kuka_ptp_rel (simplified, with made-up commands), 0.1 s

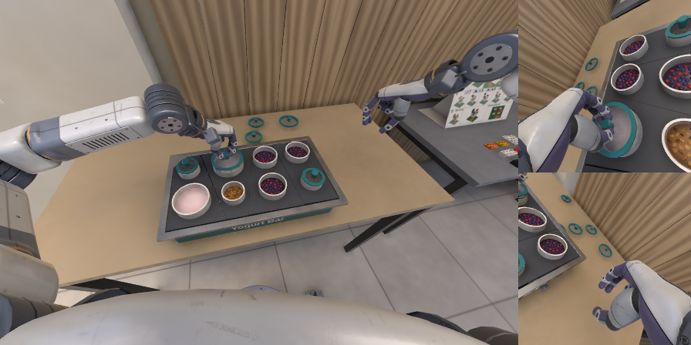R joints 103 68 -89 101 99 -64 -1, 559 -301 237, 0 1 -100, 82 58 1, 33, tips 15 23 124, 23 71 125, 6 71 125, -10 40 66, -21 39 59. L joints 83 54 -79 123 69 -66 36, 497 132 152, 0 0 -100, -82 57 0, 10, tips 15 -35 123, 24 -61 125, 6 -60 124, -10 -43 56, -22 -42 51. Torso joints 610. Base. Camera 126 5 535, 62 4 -78, 6 -100 0

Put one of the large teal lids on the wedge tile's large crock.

L: PTP_REL {A1 -0.27, A2 -0.01, A3 -0.11, A4 0.05, A5 -0.34, A6 0.17, A7 0.10}
L: GRIP(0.0)
L: SET_thumb({thumb_x -1.0, thumb_y 8.0, thumb_z 3.0})
L: SET_index({index_x 1.0, index_y -5.0, index_z 1.0})
L: SET_middle({middle_x 0.0, middle_y -4.0, middle_z 2.0})
